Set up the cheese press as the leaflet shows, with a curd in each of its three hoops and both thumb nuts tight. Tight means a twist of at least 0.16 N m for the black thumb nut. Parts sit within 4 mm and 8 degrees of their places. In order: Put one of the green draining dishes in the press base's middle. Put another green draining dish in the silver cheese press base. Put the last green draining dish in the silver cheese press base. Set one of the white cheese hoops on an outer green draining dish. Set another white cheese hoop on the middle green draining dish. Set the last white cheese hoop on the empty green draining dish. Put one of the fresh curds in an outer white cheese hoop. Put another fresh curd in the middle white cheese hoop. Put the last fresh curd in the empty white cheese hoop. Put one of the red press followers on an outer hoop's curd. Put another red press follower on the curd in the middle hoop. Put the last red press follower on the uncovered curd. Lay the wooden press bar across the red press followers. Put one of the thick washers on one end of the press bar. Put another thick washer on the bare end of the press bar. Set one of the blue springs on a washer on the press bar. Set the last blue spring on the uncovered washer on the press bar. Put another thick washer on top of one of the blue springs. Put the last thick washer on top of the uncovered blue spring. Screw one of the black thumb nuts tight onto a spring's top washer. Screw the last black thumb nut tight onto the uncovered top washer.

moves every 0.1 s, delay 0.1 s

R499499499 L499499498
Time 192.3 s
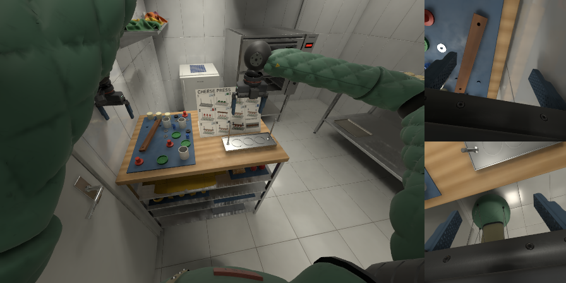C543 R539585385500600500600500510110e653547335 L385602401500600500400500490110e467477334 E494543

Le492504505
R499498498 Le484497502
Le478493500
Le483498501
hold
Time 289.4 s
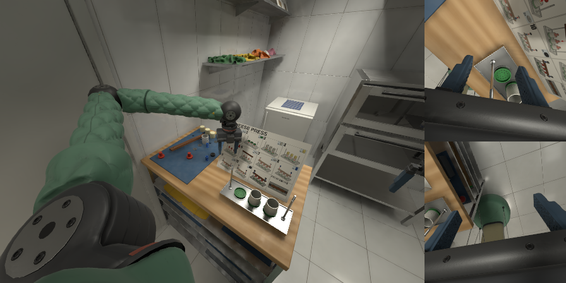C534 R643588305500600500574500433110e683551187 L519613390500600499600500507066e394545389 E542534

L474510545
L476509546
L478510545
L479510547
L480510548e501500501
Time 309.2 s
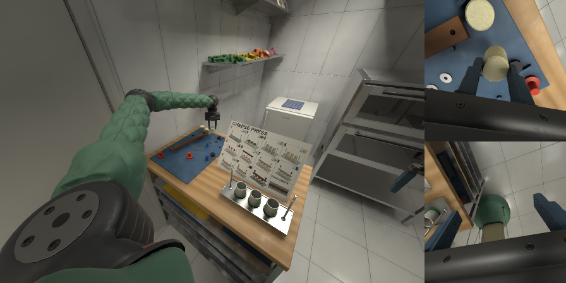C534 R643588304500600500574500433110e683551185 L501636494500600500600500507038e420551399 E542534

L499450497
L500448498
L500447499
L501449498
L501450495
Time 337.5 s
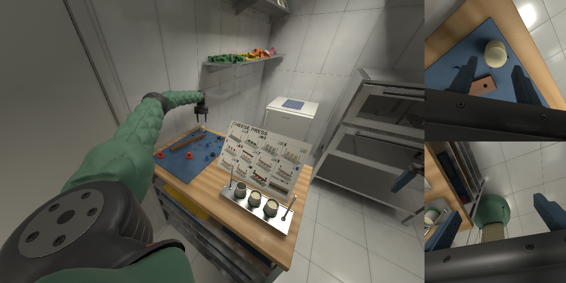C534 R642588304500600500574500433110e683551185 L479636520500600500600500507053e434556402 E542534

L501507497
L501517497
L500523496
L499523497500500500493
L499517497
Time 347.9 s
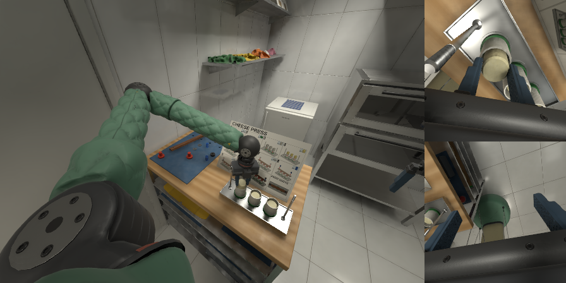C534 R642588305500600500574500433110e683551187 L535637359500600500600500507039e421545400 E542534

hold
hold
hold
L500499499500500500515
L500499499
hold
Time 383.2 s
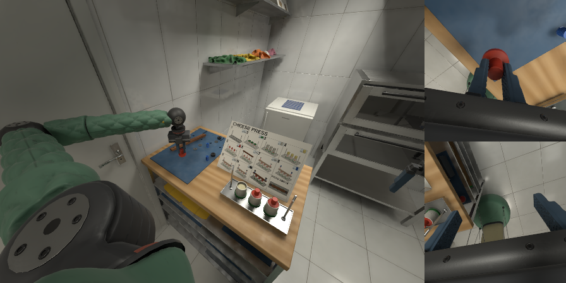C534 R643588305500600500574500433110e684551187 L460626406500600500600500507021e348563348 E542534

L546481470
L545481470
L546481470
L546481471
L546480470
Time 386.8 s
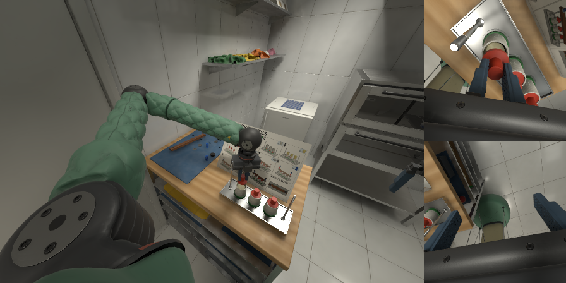C534 R642588305500600500574500433110e683551187 L535628360500600500600500507021e418548399 E542534

L500512499
L500508499
L500505499
L499504499
L499505499
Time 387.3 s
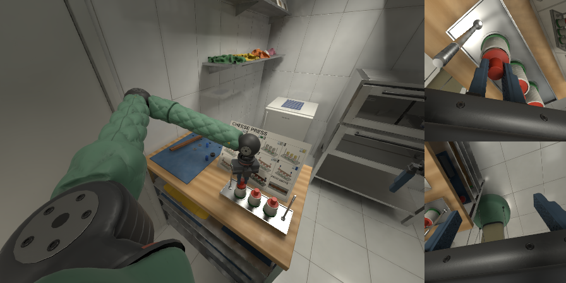C534 R642588305500600500574500433110e683551186 L535634360500600500600500507021e419551400 E542534

L500506499
L500506499e509500502
hold
hold
hold
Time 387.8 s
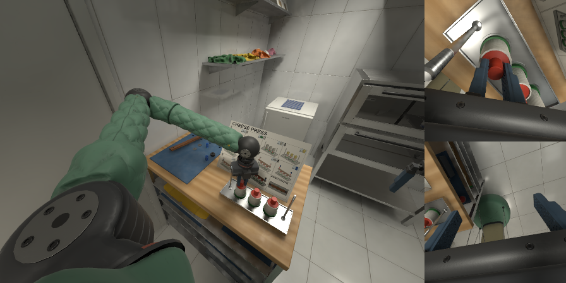C534 R642588305500600500574500433110e683551186 L535637360500600500600500507021e420551400 E542534

L499499498500500500511
hold
hold
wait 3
L500484499
L500469499500500500520
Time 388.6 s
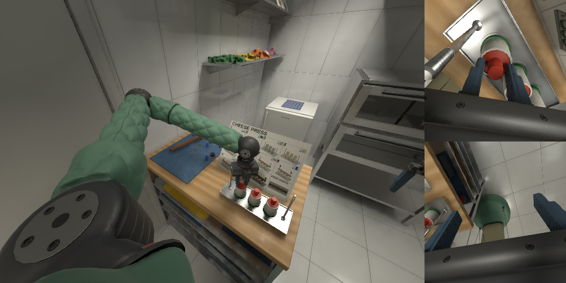C534 R642588305500600500574500433110e683551187 L535637360500600500600500507032e420551400 E542534

L500454499
L499447500e496480498
L497442504500502500500e494478496
L494446510500506500500e491482494
L487462524500508500500e479494492
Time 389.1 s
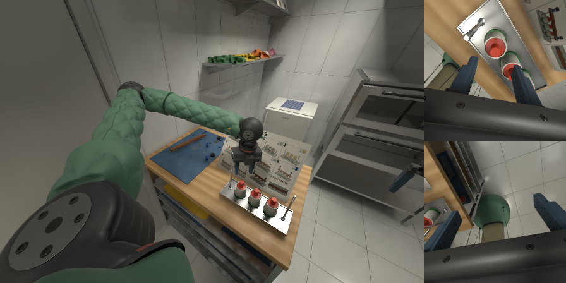C534 R642588305500600500574500433110e683551186 L535615361500600500600500506052e415543398 E542534

L480479538500509500500e472501489
L475496547500509500500
L474509549500510501500
L475514549500510501500
L476515547501509500500e480510491
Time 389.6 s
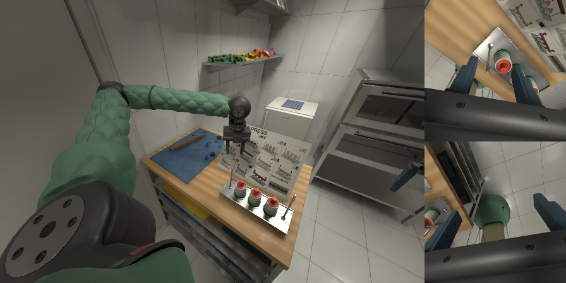C534 R643587305500600500574500433110e683551187 L525605380500600499599500490052e399543392 E542534

L476515548501509500500e483508492
L476514547501510500500e486506493
L476515548501510500500
L476515548501510500500
L476514548501509500500
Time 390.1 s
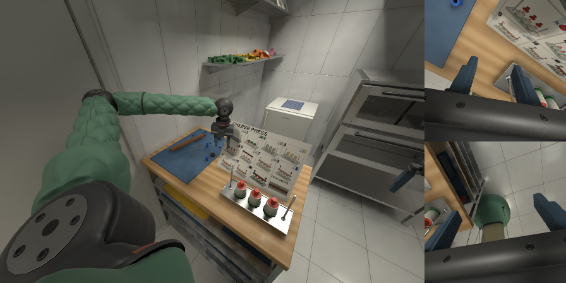C534 R643588305500600500574500433110e683551186 L513614406500600499596500472052e388549386 E542534

L475515548501509500500
L476514547501510500500
L476514547501510500500
L476513547501509500500e507500504
L476514547501509500500
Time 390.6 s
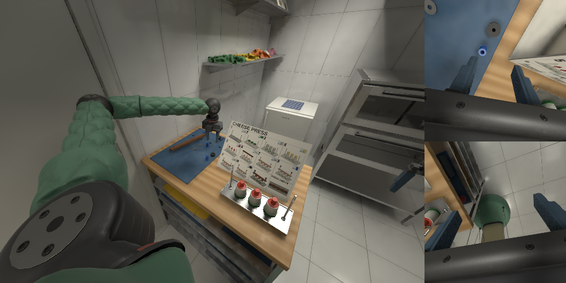C534 R643588305500600500574500433110e683551186 L500623432500600500590500456052e383552383 E542534

L477513548501510500500
L477514547500510500500
L477513547501509500500
L475514548501509500500e517500510
L476514547501510500500
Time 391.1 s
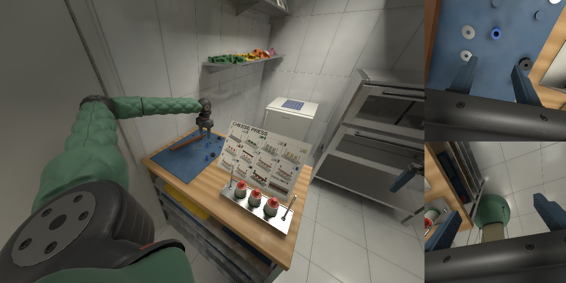C534 R643588305500600500574500433110e683551186 L487631458500600499581499441052e386554384 E542534

L476513548501510500500
L477514546501509500500
L479512543501509500500
L484509533501507500500
L489505521501504500500
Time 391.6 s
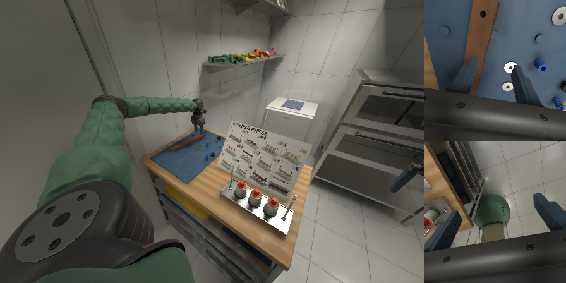C534 R643588305500600500574500433110e684551186 L475640483500600499569499428052e394555389 E542534

L495501510501502500500
hold
hold
hold
hold
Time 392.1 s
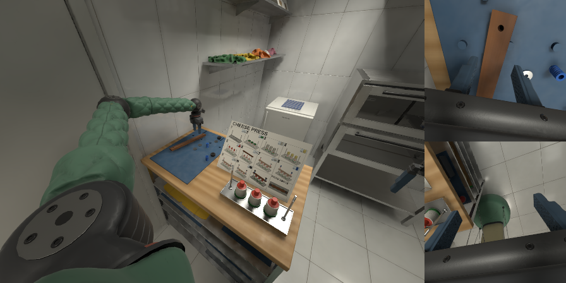C534 R643588304500600500574500433110e683551185 L472642489500600500566500425052e396556390 E542534

hold
L501498498
hold
hold
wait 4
L493499493498500499500
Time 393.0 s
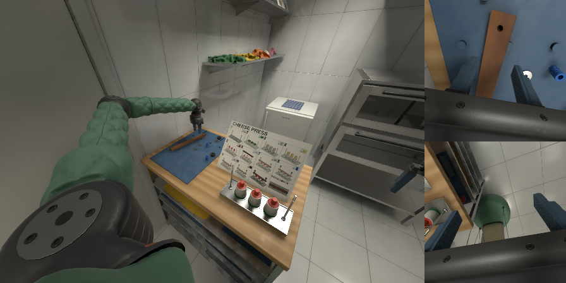C534 R643588305500600500574500433110e683551186 L472642489500600500566500425052e396556390 E542534

L484501487496500497500e494502498
L474503482494500494500e486502494
L471505479493500493500
L470508478492500493500
L475512478492500493500
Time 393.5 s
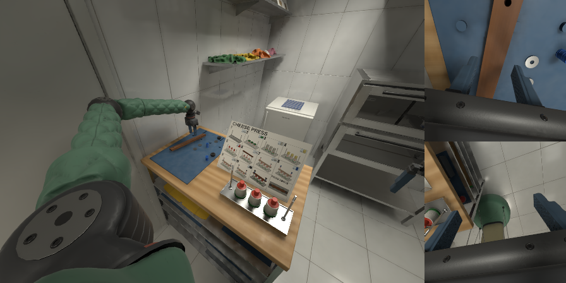C534 R643588304500600500574500433110e683551185 L463644483507599492566489425052e388556385 E542534

L485517483494500495500
L494521488496500497500
L500518492
L501512495
L501504497
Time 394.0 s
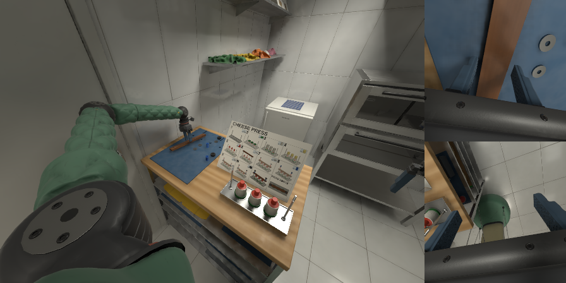C534 R643588305500600500574500433110e684551186 L456654475515597483564477427052e383559382 E542534

hold
hold
L500497498500500500480
hold
hold
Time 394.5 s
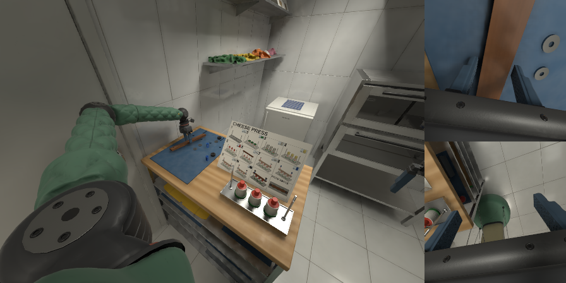C534 R643588305500600500574500433110e684551186 L456655475515597483564477427044e383560382 E542534

L500498499
hold
hold
L500485498500500500490
L500471498
L500456499
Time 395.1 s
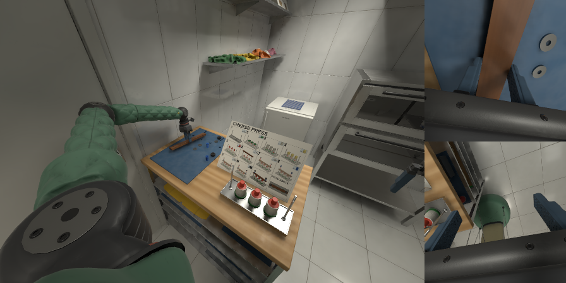C534 R643588305500600500574500433110e684551185 L456652475515597483564477427040e383559382 E542534

L500447498500501500500
Re500502506 L501442495501504500500e499489500
L504444490501507500500
L510449479501510501500
L515459467501511502500
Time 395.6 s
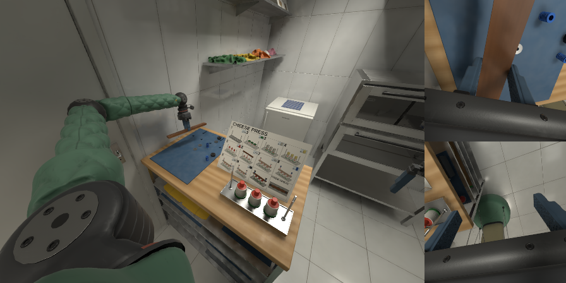C534 R643588305500600500574500433110e684551185 L457626473514598483559478422040e377555378 E542534

L519472458501512502500
L522482452501513501500
L523490450501513500500
L525493448501513500500
L524494449501513501500
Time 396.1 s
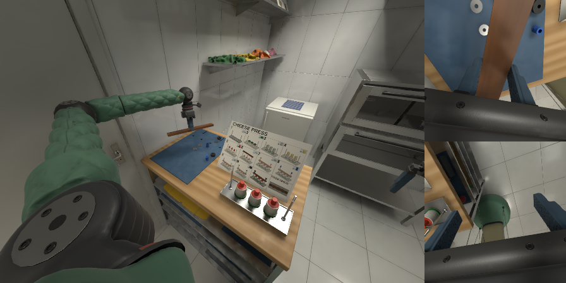C534 R643588305500600500574500433110e684552186 L468615450508598484540482410040e370555373 E542534

L524494449502513501500
L525493450502512500500
L526493450501512500500
L528493450501513500500
L529493451502513500500
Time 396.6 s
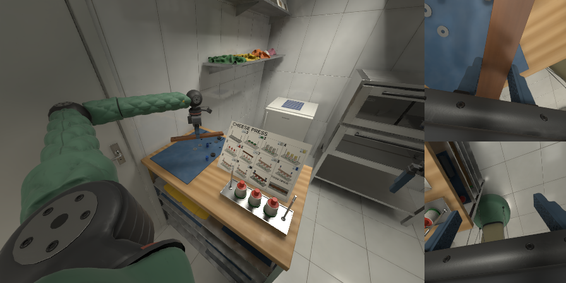C534 R643588305500600500574500433110e684552186 L481612425503599486519486403040e368556370 E542534

L531493451502513500500
L531493453501512500500
L532492455501512500500
L534493456502513500500
L536493456502513500500
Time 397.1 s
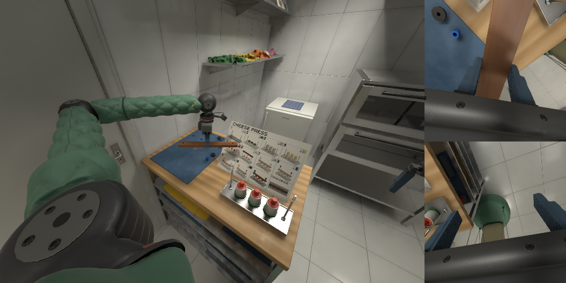C534 R643588305500600500574500433110e684552186 L497609401500599490496490401040e373555375 E542534

Re499502505 L537493457502512500500e535483524
L537493459502512499500e537480524
L541491457502513499500e545480527
L542491458502513500500e549484528
L541493460501513499500
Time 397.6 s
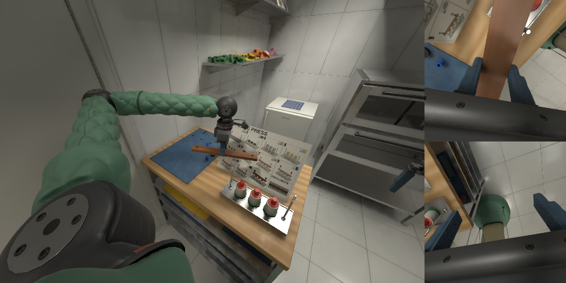C534 R643588305500600500574500433110e683551186 L516606380498600494474494404040e389548386 E542534

L541493461502513499500
L541492462502513499500
L541492461502513499500e562485521
L540493462501512499500
L539494463501512498500
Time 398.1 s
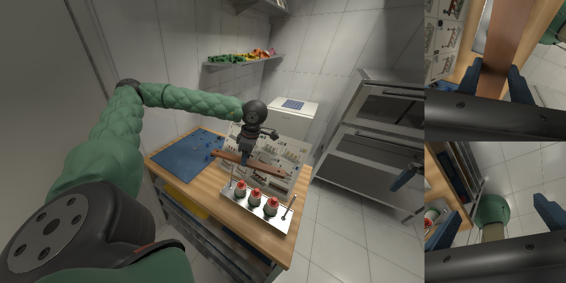C534 R643587305500600500574500433110e683551186 L538603360498600498452498412040e415541398 E542534

L536497466501511498500
L523505477501508499500
L510512489e523503504
L501510497
L499502500500500499500
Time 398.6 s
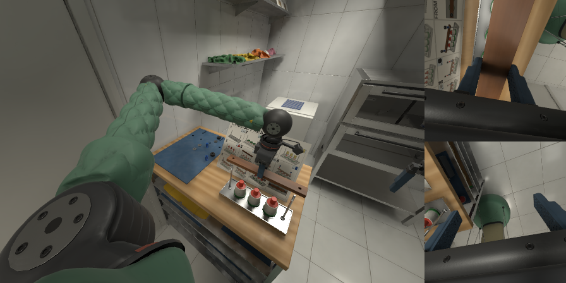C534 R642588305500600500574500433110e682551187 L550606348499600500440499420040e437539403 E542534

L498499500
hold
hold
hold
L499499500
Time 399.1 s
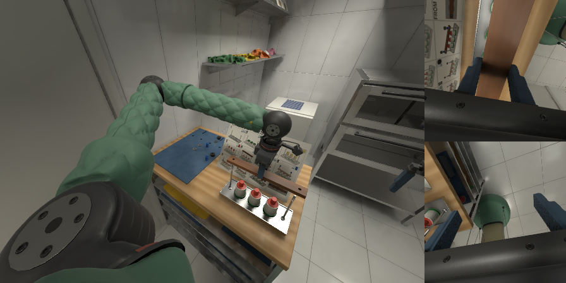C534 R642588305500600500574500433110e683551187 L550606348500600500440500420040e437539403 E542534

hold
hold
hold
hold
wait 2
L499504499
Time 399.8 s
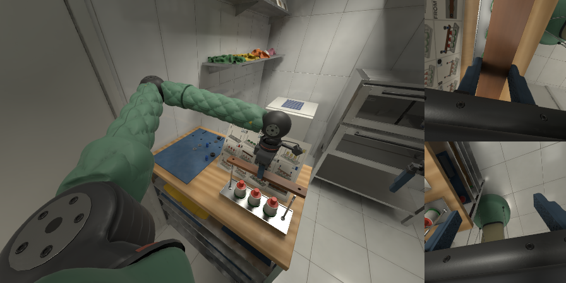C534 R642588305500600500574500433110e683551186 L550607348500600500440500420040e437539403 E542534

L499510499
L499511499
L499508499
L499506499
L499505499
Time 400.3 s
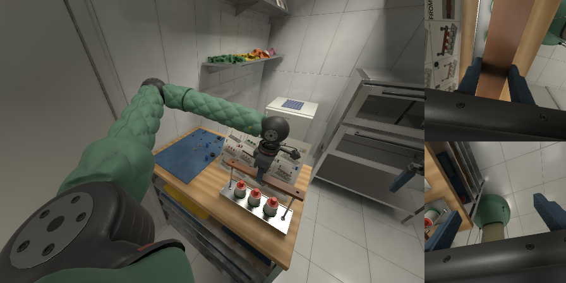C534 R642588305500600500574500433110e683551186 L550611348500600500440500420040e438541403 E542534

L499504499
L499503499
L500501499
hold
hold
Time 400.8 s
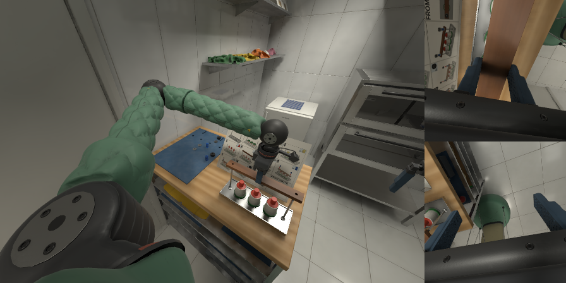C534 R642588305500600500574500433110e683551186 L550614348500600500440500420040e438543403 E542534

L500503499
L499509499
L499515499
L499518499e507508501
L500520499
L500519499
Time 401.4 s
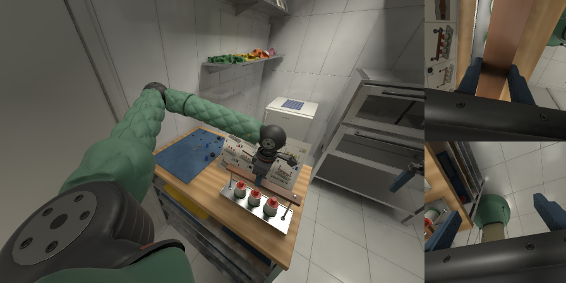C534 R642588305500600500574500433110e683551186 L550620349500600500440500420040e438546404 E542534

L499518498
L499517498
L500512499
L500507499
hold
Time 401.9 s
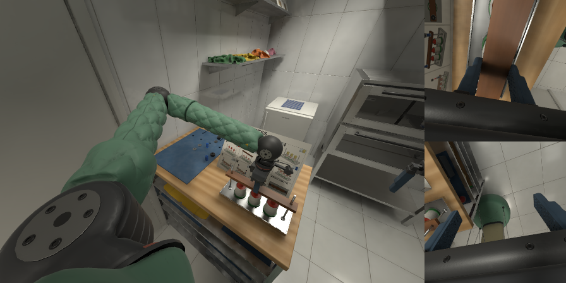C534 R642588305500600500574500433110e683551186 L550630348500600500440500420040e440550404 E542534

hold
hold
L500499499500500500511
hold
hold
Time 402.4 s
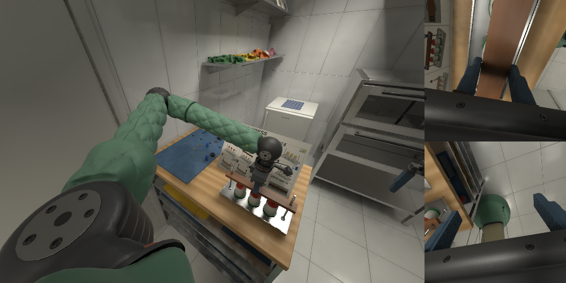C534 R642588305500600500574500433110e683551186 L550631349500600500440500420050e440551404 E542534

hold
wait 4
L498499499
hold
hold
hold
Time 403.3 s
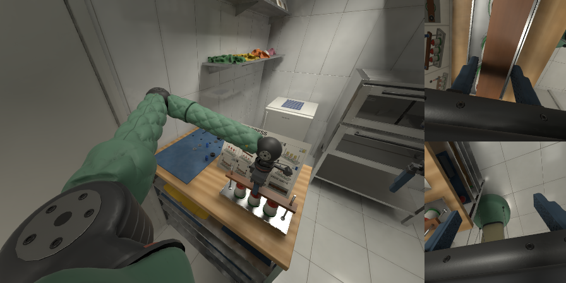C534 R642588305500600500574500433110e683551187 L550631348500600500440500420051e440551404 E542534

L499484499500500500491
L499469499e501485499
L500455499e501476498
L499447498
L499442498
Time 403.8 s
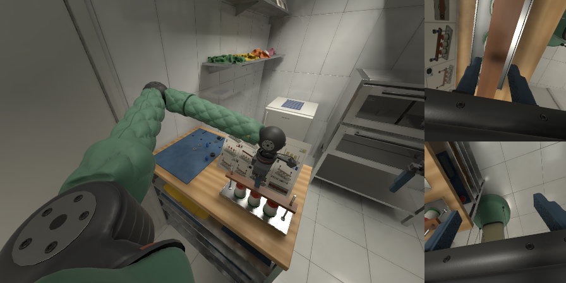C534 R642588305500600500574500433110e683551186 L550617348500600500440500420042e438545404 E542534

L499442499
L500442500e501475496
L500443500500499500500e501475496
L498444504500498500500e498477495
L496449512
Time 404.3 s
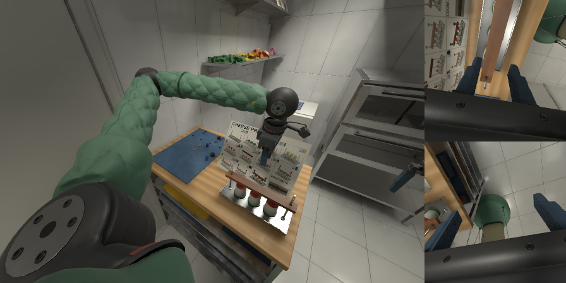C534 R642588305500600500574500433110e683551187 L550587349500600500441500420042e435532401 E542534

L493459528500498500500
L489474542500498500500
L487492551500498501500e477508497
L487504553500498501500
L487509555501498500500
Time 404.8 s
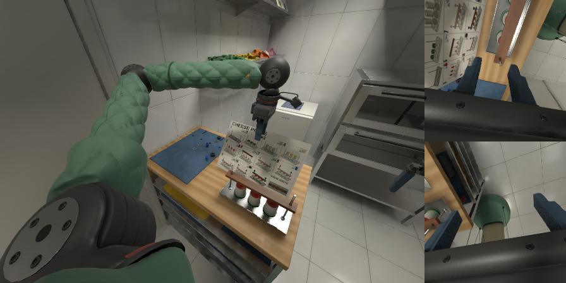C534 R642588305500600500574500433110e683551187 L546573368500600500443500418042e425528399 E542534

L487509553501498500500
L487509553501497500500
L488509551e489508498
L488510552501498500500
L488509553501498500500
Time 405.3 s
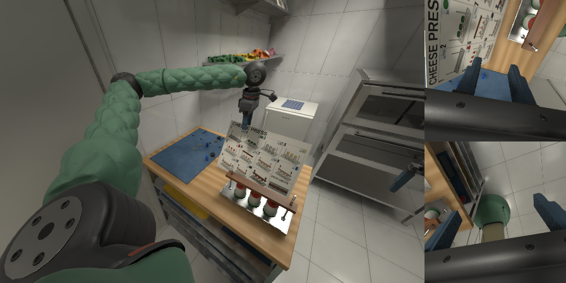C534 R642588305500600500574500433110e683551186 L539579396500600500447500415042e414535396 E542534

L488509553500498500500
L488509553500498500500
L488510553501498500500e503505502
L488509553501498500500e507503503
L488508552501498500500e510502504
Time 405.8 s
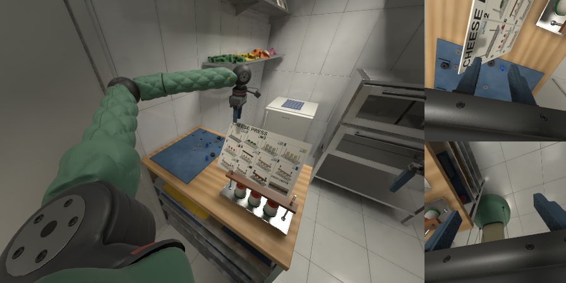C534 R642588305500600500574500433110e683551186 L533584425500600499450499414042e410539395 E542534

L488509552501498500500
L488510553501497500500
L489511551
L490517549501498500500
L491527543501498500500
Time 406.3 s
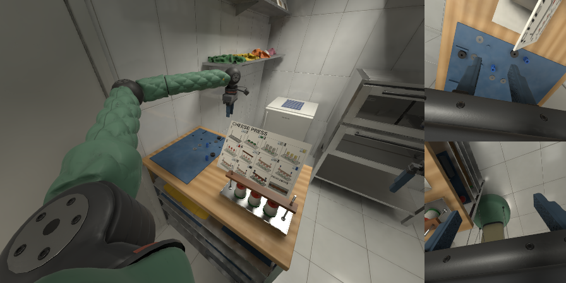C534 R642588305500600500574500433110e683551186 L527590453500600499453499412042e412541396 E542534

L493538531502498500500e517512507
L495546520501498500500e515514506
L498551509501498500500e515515506
L500555502
L501555498
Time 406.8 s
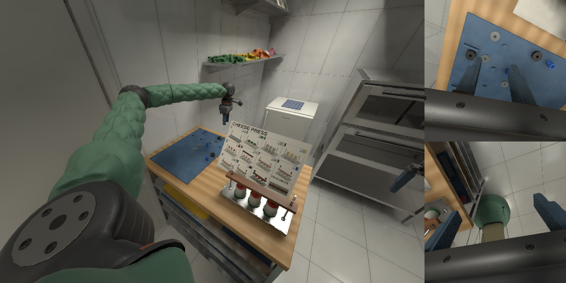C534 R642588305500600500574500433110e683551186 L524614466500600499457499410042e416547398 E542534

L501553498
L500552498
L500551498e518517506
L500538498
L501524498
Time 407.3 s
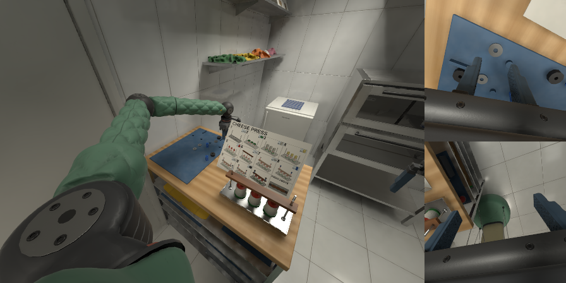C534 R642587305500600500574500433110e683551186 L524642466500600500457499410042e419556399 E542534

L500510498
L500502498
hold
hold
hold
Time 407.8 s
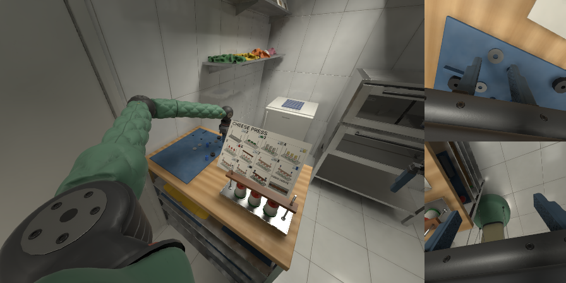C534 R642587305500600500574500433110e683551186 L524647466500600500457500410042e420558400 E542534

hold
hold
L501497498
hold
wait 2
L499506498500496500500
